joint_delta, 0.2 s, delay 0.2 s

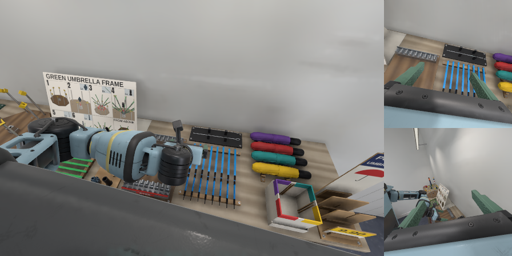R joints 53 48 1 113 -63 68 -28, 434 -236 539, 31 95 -7, 95 -31 4, 110. L joints 71 34 -91 127 10 -96 -87, 436 114 157, 74 5 -67, 6 -100 -1, 110. Torso joints 498. Base. Head 14 49. Camera 115 19 639, 63 16 -76, 25 -97 0

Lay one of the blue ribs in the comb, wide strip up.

L454495466429440570524445 E500499
